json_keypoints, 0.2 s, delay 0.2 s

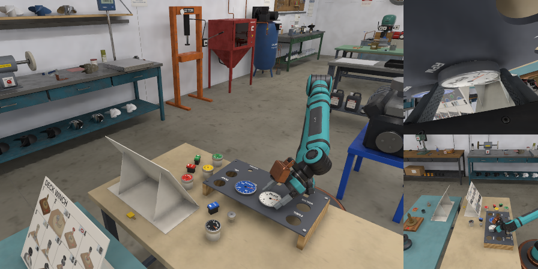R 607 60 931, 62 -46 -64, 59 81 0, 91. Base. Camera 1383 393 1603, -67 -60 -44, -66 75 -1
{"arm": {"points": [532.8, 114.7, 1006.9, 574.7, 15.3, 930.6, 640.3, 104.4, 930.7]}, "base": [0.0, 0.0, 0.000]}

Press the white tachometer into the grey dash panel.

{"arm": {"points": [532.0, 114.8, 995.7, 576.8, 19.4, 919.4, 636.5, 100.4, 919.5]}}
